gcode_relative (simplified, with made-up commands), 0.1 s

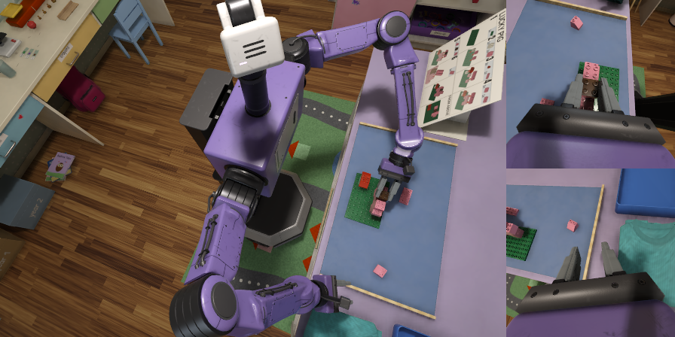R 430 -346 146, 66 24 -71, 34 -94 0, 40. L 481 9 108, -1 -74 -67, -100 1 0, 30. Base. Camera 258 -362 1077, -24 30 -92, 92 36 -13

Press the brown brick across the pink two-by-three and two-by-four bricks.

T2 G91 G1 X0.0 Y0.0 Z0.0 A0.0 B0.0 C0.0 S20.4
